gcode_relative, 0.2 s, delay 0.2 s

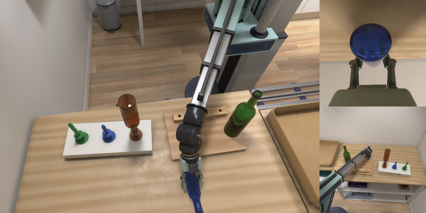R 427 800 23, -2 62 -79, -100 -3 1, 48. Camera 571 931 854, -7 -52 -85, -99 15 -1

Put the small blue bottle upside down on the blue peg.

G91 G1 X4.8 Y-1.6 Z28.8 A-0.4 B-1.5 C1.6 S38.6
